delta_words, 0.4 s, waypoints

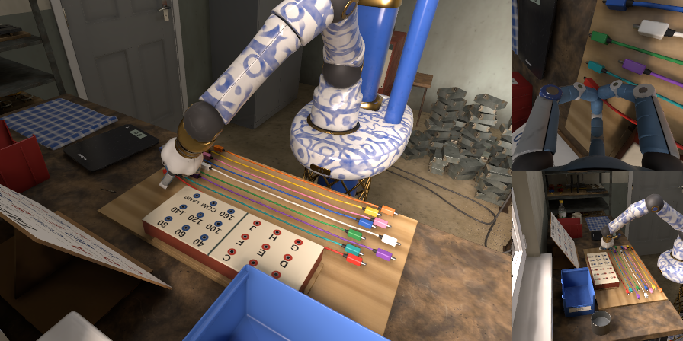R -194 481 658, -42 80 43, 56 60 -57, 2, tips 0 -8 130, 9 3 132, -9 4 132. Base. Camera 521, 2 58 82, 100 -3 0

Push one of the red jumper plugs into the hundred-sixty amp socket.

R up 1 tipaway 0 close 2t500502499i492497495m508498495 B500500500
